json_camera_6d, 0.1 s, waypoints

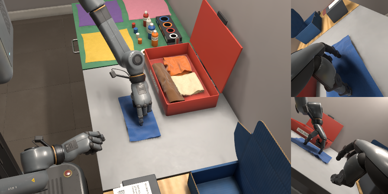R -171 171 1084, 52 30 80, 73 -63 -24, 25, tips 17 18 124, 26 75 125, 6 44 75, -13 40 67. L -25 66 1265, -1 69 72, -37 -67 64, 58, tips 17 4 124, 28 -96 124, 6 -44 75, -13 -40 66. Base. Camera 971, 1 -69 -72
{"right": {"position": [-0.171, 0.171, 1.084], "rotation": [-0.433, -0.714, 0.550, 0.734, -0.633, -0.244], "gripper": 0.025, "thumb": [0.017, 0.018, 0.124], "index": [0.026, 0.075, 0.125], "middle": [0.006, 0.044, 0.075], "ring": [-0.013, 0.040, 0.067]}, "left": {"position": [-0.025, 0.066, 1.265], "rotation": [-0.930, 0.260, -0.261, -0.368, -0.672, 0.642], "gripper": 0.058, "thumb": [0.017, 0.004, 0.124], "index": [0.028, -0.096, 0.124], "middle": [0.006, -0.044, 0.075], "ring": [-0.013, -0.040, 0.066]}, "base": [0.000, 0.000, 0.000]}

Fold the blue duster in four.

{"right": {"position": [-0.171, 0.171, 1.084], "rotation": [-0.436, -0.713, 0.549, 0.734, -0.635, -0.242], "gripper": 0.025, "thumb": [0.017, 0.017, 0.124], "index": [0.026, 0.075, 0.125], "middle": [0.006, 0.044, 0.074], "ring": [-0.013, 0.040, 0.067]}, "left": {"position": [-0.027, 0.068, 1.266], "rotation": [-0.930, 0.259, -0.262, -0.368, -0.673, 0.641], "gripper": 0.057, "thumb": [0.017, 0.004, 0.124], "index": [0.028, -0.097, 0.124], "middle": [0.006, -0.044, 0.075], "ring": [-0.013, -0.040, 0.066]}, "base": [0.000, 0.000, 0.000]}
